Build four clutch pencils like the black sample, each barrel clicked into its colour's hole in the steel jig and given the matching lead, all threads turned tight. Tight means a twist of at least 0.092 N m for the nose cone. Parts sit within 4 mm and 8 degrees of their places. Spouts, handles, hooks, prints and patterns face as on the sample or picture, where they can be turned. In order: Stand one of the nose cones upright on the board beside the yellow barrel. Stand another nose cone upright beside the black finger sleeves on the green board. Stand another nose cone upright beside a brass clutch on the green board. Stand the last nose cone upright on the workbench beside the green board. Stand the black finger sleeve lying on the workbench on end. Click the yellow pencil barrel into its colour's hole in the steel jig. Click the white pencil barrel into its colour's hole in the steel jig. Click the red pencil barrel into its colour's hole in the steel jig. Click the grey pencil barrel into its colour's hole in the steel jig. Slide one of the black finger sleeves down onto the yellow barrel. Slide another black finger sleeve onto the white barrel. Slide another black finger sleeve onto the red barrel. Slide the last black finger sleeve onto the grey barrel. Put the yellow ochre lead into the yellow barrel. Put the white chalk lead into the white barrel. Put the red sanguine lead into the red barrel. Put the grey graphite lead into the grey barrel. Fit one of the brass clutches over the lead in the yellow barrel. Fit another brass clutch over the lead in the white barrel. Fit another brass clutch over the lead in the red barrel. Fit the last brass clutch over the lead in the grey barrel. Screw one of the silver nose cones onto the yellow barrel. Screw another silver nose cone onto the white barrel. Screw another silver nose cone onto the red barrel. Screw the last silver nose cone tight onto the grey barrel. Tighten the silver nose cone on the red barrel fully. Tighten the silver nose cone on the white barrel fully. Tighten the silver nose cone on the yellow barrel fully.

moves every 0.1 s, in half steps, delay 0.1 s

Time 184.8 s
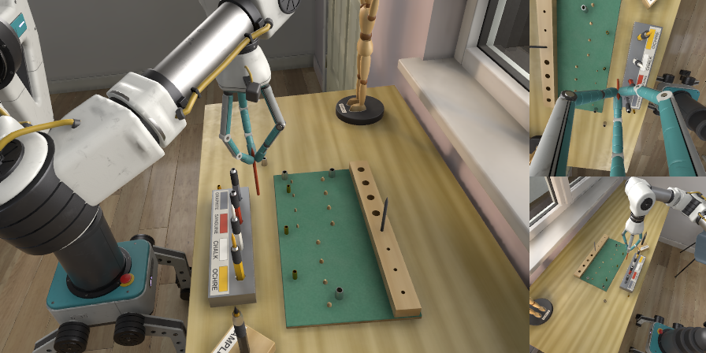C540 R484611399501600500404501529001t500494699i507504699m494504699e439564327

R441490540e500488500
R464494525e498486499
hold
hold
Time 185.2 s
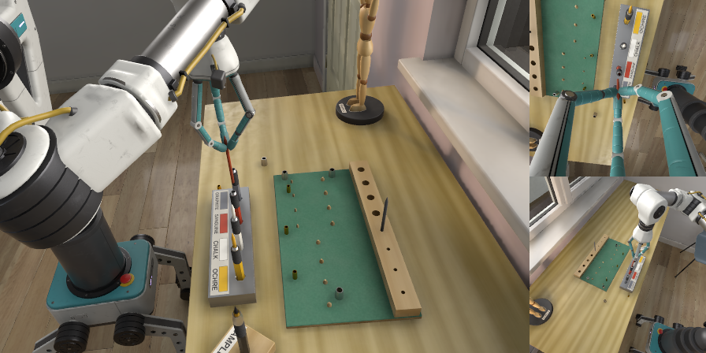C540 R475610405500600500404500529001t500494699i507504699m494504699e439562328

hold
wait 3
R500498500
hold
hold
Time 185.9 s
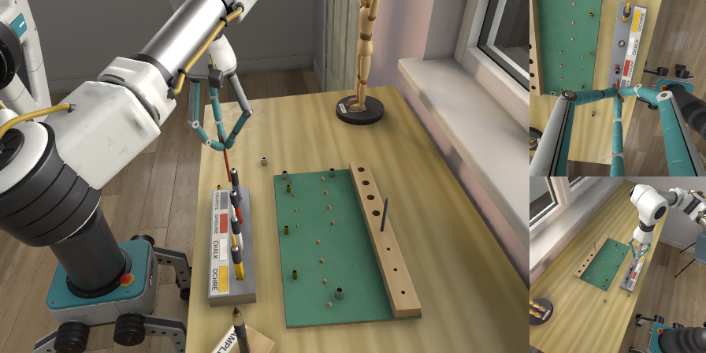C540 R475610405500600500404500528001t500494699i507504699m494504699e439562328

R499498502
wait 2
R500500496
R502502487
R502504481
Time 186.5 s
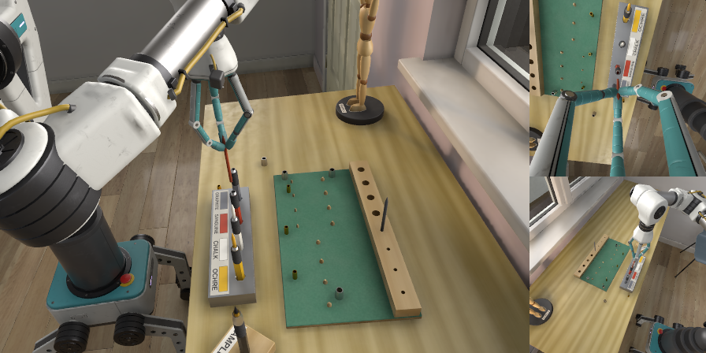C540 R475610405500600500404500528001t500494699i507504699m494504699e439562327

R502506481
R502510487
R500512496498500499500
R497514501
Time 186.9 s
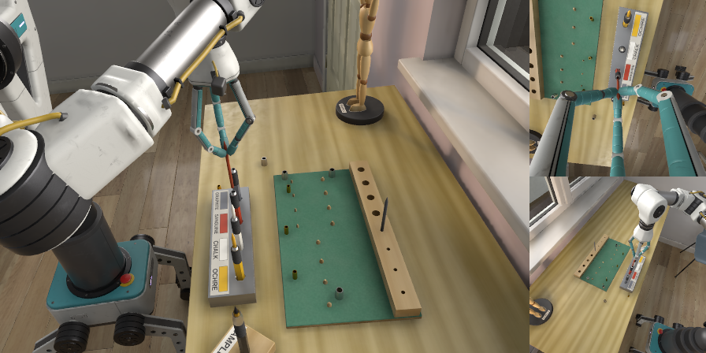C540 R476612401500600500404500529001t500494699i507504699m494504699e437563326

R496514503
R496510503i491496496m508497497
hold
R499500502
